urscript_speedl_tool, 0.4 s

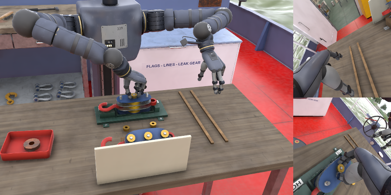R -28 641 1026, 0 100 0, 82 0 58, 23, tips 14 27 125, 24 65 126, 6 65 126, -10 43 55, -22 42 51. L 280 591 1043, 1 100 -2, -48 2 88, 96, tips 16 12 123, 24 -106 124, 7 -106 126, -10 -40 66, -21 -39 60. Base. Camera 734, 2 54 84, 100 -4 0

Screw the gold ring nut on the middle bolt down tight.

speedl(in_tool([0.000, 0.000, 0.000, 0.01, 0.01, -1.81]), a=5) # right
rq_move(172) # right
set_thumb([0.002, -0.005, 0.000]) # right
set_index([0.000, 0.008, -0.003]) # right
set_middle([0.000, 0.010, -0.001]) # right
set_ring([0.001, -0.001, 0.012]) # right
set_little([0.001, -0.007, 0.011]) # right
speedl(in_tool([0.000, 0.000, 0.000, 0.00, 0.00, 0.00]), a=5) # left
rq_move(0) # left
set_thumb([0.000, 0.000, 0.000]) # left
set_index([0.000, 0.000, 0.000]) # left
set_middle([0.000, 0.000, 0.000]) # left
set_ring([0.000, 0.000, 0.000]) # left
set_little([0.000, 0.000, 0.000]) # left
set_base([0.000, 0.000, 0.000])
